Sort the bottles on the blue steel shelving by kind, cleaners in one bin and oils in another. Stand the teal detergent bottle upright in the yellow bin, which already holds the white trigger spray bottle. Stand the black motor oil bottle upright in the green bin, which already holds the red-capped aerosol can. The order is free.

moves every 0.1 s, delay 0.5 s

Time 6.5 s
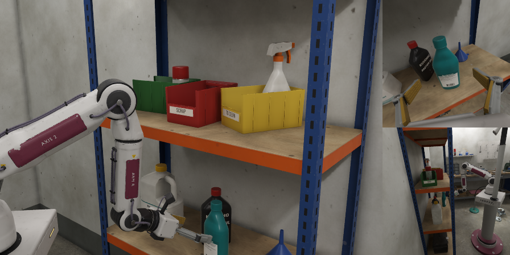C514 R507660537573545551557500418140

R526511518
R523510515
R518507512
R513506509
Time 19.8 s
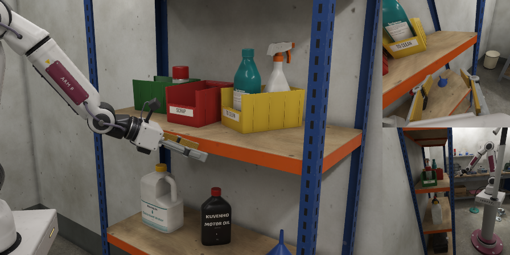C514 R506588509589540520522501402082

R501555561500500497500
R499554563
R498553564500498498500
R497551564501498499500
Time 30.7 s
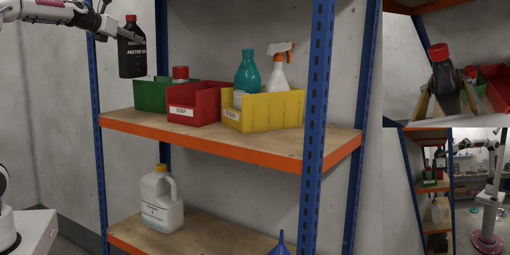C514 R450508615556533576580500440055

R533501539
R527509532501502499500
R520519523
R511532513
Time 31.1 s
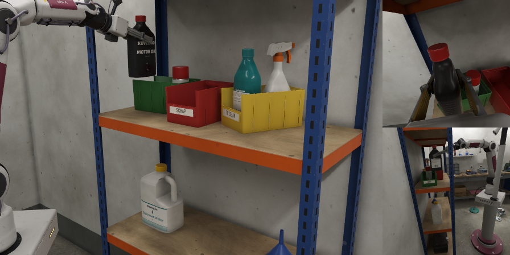C514 R458509625558533575579500439055

R504543506
R500549501
R499550499
R499545499
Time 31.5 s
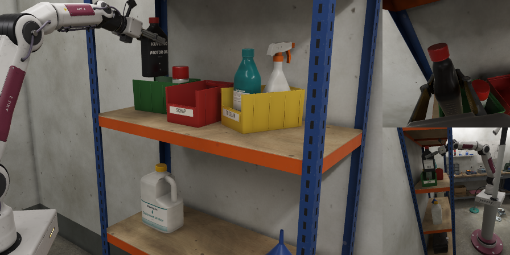C514 R469511638560533573577500436055

R498539499
R498532499
R498526499
R499519499
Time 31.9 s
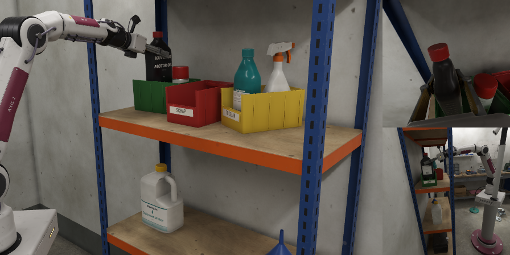C514 R471525640561531573577500436055

R499513499
R499506499
hold
R500501499
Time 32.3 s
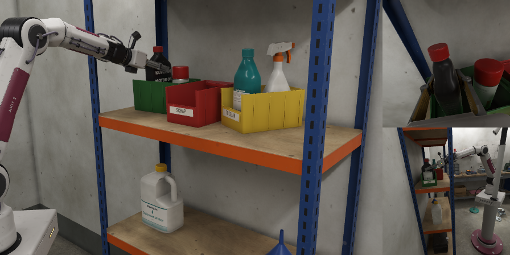C514 R471539640560532573577500436055

hold
hold
R500499500
hold
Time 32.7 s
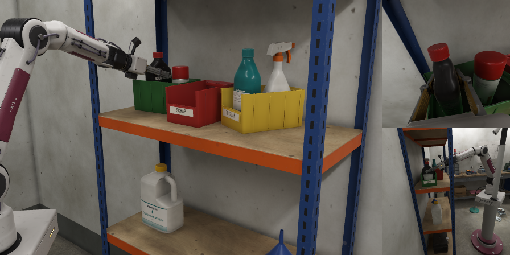C514 R470543640560532573577500436055

hold
hold
R500500500500500500523
hold
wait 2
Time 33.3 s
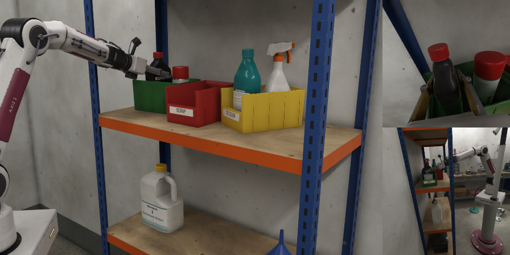C514 R471543640560532573577500436055

hold
hold
hold
R497499497
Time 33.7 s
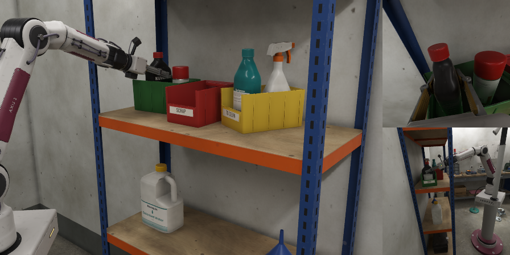C514 R471543640560532573577500436055

R494498492
R487493483
R479488474
R469482463
R461479454
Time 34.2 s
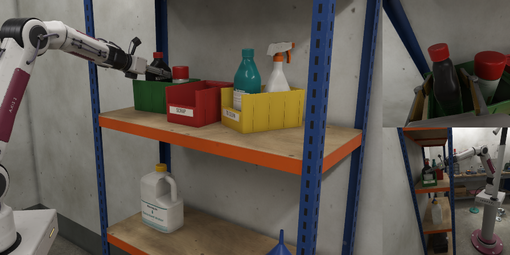C514 R470543640560532573577500436078

R456477447
R453478445
R456482448
R461487454
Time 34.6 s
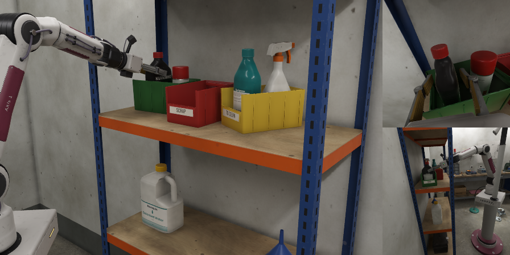C514 R466540634560532573577500436078

R471492464
R479495475
R489498486
R494500494
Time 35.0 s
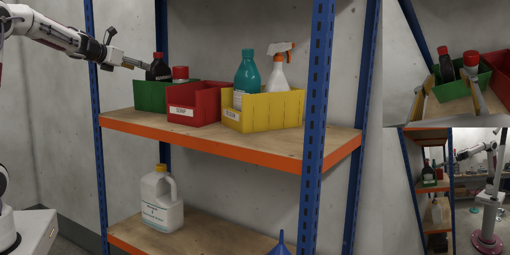C514 R451532616560532573577500436078

hold
hold
hold
hold
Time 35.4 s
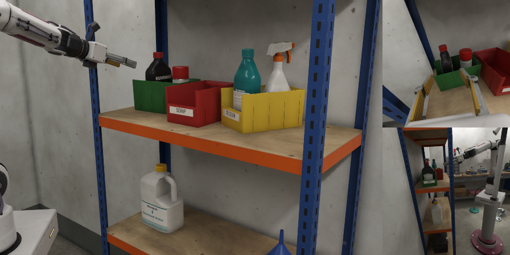C514 R441529605560532573577500436078

hold
hold
hold
hold
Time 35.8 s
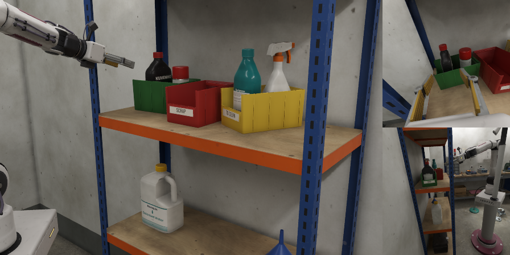C514 R440529604560532573577500436078

hold
hold
hold
hold
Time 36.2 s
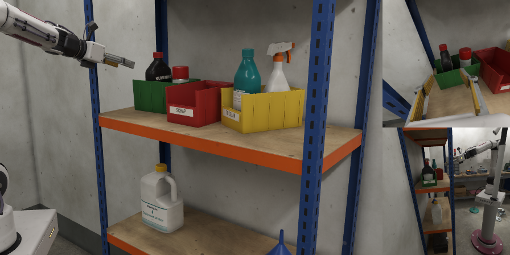C514 R440529604560532573577500436078

hold
hold
hold
hold
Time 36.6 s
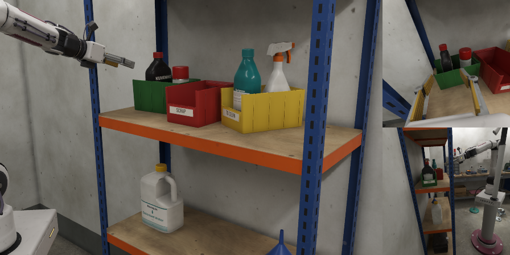C514 R440529604560532573577500436078

done
